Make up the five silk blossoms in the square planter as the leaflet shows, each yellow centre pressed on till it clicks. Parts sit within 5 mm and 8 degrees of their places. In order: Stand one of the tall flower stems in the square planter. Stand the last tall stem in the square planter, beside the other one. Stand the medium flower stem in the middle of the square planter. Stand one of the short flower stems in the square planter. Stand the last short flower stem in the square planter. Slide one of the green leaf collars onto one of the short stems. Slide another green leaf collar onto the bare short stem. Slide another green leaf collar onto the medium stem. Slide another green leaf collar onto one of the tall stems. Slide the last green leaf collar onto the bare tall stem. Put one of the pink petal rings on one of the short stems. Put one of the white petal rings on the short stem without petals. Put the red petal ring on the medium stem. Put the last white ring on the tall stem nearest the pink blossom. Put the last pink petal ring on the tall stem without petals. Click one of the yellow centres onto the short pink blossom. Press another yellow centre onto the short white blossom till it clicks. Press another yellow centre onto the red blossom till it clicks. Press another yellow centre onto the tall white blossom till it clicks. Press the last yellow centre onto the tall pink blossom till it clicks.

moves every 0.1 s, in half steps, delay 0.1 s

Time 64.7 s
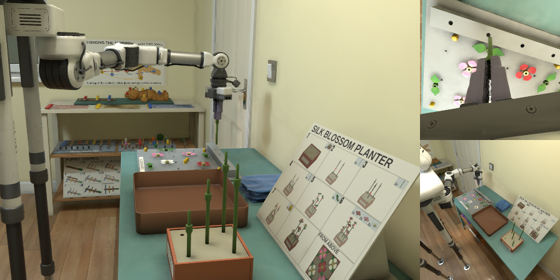C513 R508574656499600498566499425005e422511632

R492484432500504500500
R493482409500506500500
R493482395500508500500
R491482387498510501500
R488484387498510501500
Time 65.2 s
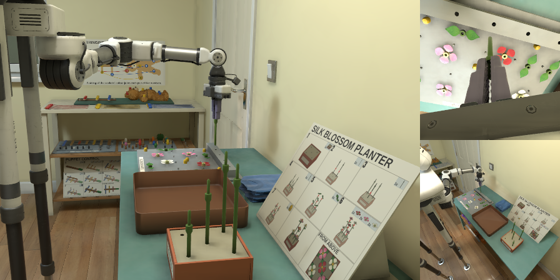C513 R506570635500600500562500421005e416507633

R488488387498508501500
R490490386498508501500
R492490385498508501500
R490490386498508501500
R490492386500510500500e529480487
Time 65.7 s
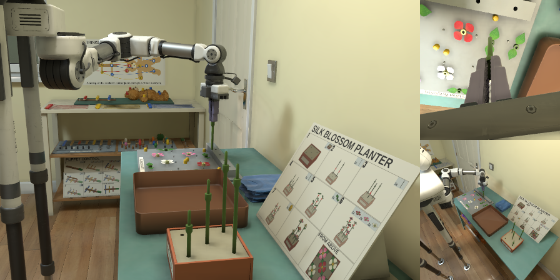C513 R503567604499600499555500417005e417503632

R490494386500510500500
R490494386498508501500
R491496387498508501500
R491496387500510500500
R490496386500510500500
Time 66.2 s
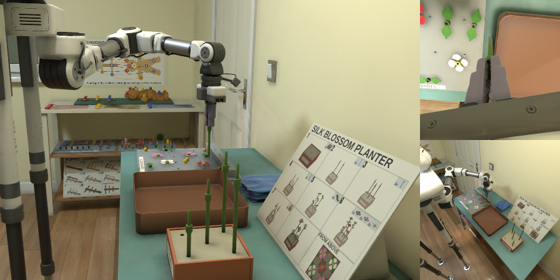C513 R500565573499600500548500412005e427499628

R490498386498508501500
R491500387498508501500
R491500387500508500500
R490498386500508500500
R490500386500510500500
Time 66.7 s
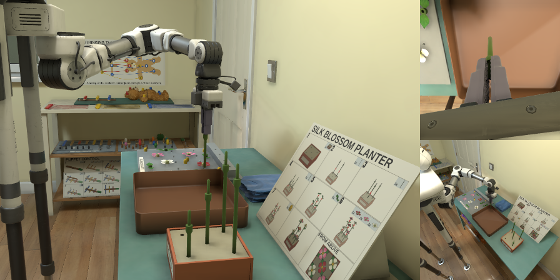C513 R497564542499600500541501409005e445496617

R491502387500510500500
R491502387498508501500
R489504388498508501500
R489504388500510500500
R490506386500510500500
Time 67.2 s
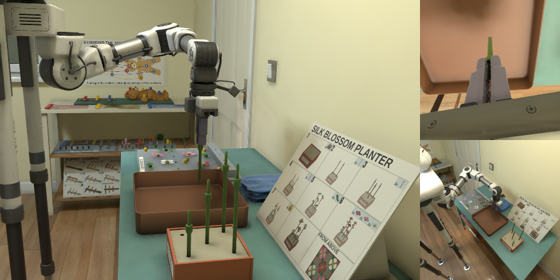C513 R494565512498600501533501406005e463496598

R490506386500508500500
R491508387500508500500
R489508388497508499500
R489510388497508499500
R492512389500508500500
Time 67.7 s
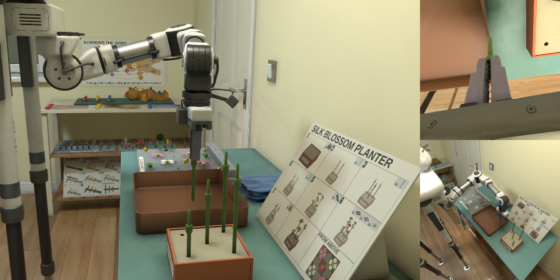C513 R491567481498600501526501403005e477497571

R492514394500508500500
R490514404499508498500
R493512429
R497508454
R499504476
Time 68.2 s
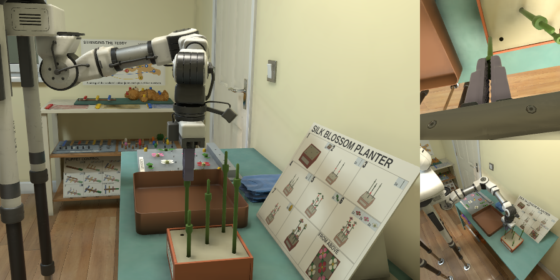C513 R489571457498600502520502402005e482501546

R500502491
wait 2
R500500500
hold
R498502496
R493506490498500501500
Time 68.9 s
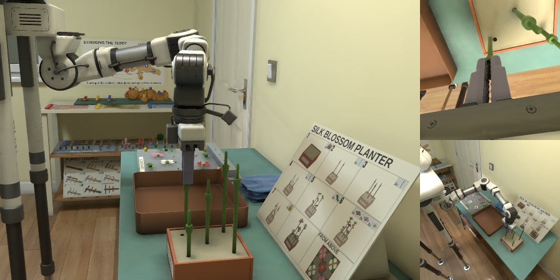C513 R489571455498600501520501402005e482502543

R492510489
R493510490
R496508493
R498506496
R500510500
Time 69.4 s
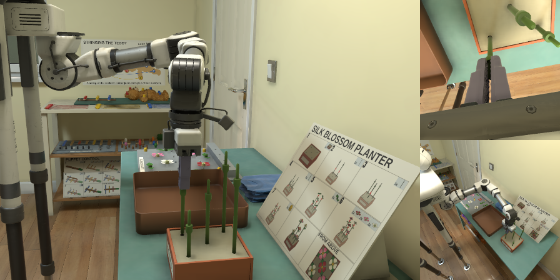C513 R487574452498600500520501402005e482503541

R500516500
R500516500
hold
hold
hold
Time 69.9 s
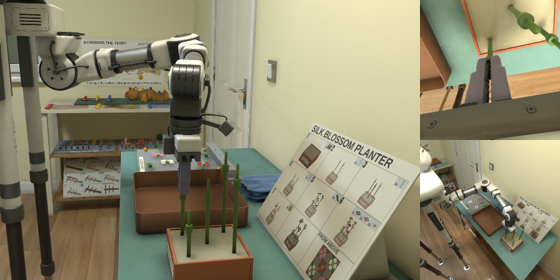C513 R487576452498600500520501402005e482505541

R500506500
R500514500e500502500
R500524500e501506497
R500526500e502510499
R500526500e502512499
R500524500500500500515
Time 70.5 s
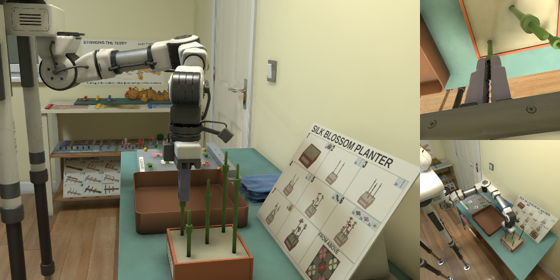C513 R487581452498600500520501402005e482506541

R500516500
R500508500
hold
hold
hold
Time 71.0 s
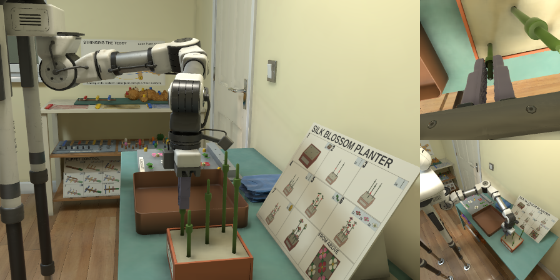C513 R487584452498600500520501402017e483508540

hold
R500482500
R501464502
R501456506
R501460515
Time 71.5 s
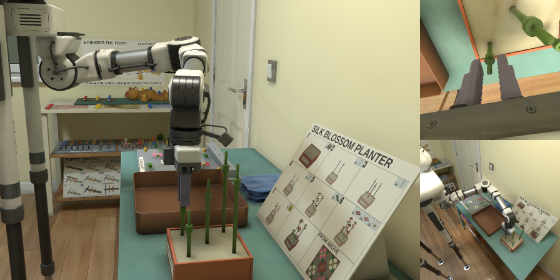C513 R487581452498600500520501402020e482506541

R501474540
R502484564500498500500
R503492589500496500500
R504498602501496502500
R506504607501496502500
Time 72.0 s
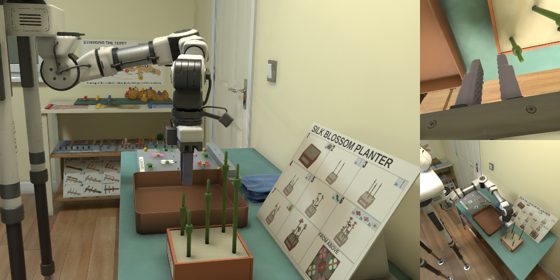C513 R488574466498600500521500402020e481501555

R506506607500496500500
R505508608500496500500
R505508608502496499500
R506510607502496499500
R506512607500496500500
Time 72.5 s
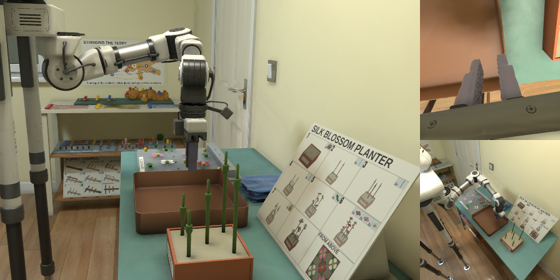C513 R489576495498600500525500403020e474500582

R506514607501496502500
R505516605501496502500
R505518605502496499500
R506518607502496499500
R506518607500496500500
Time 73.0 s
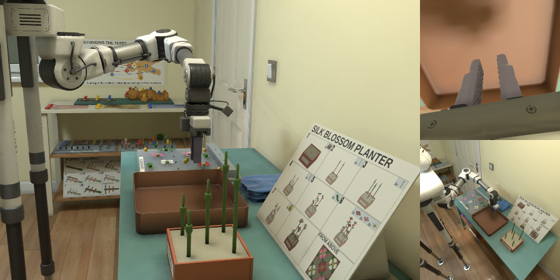C513 R491579524499600500529500404020e459501606

R508520606500496500500
R507522605502496499500
R509526604502496499500
R509528604500496500500
R511530603500496500500
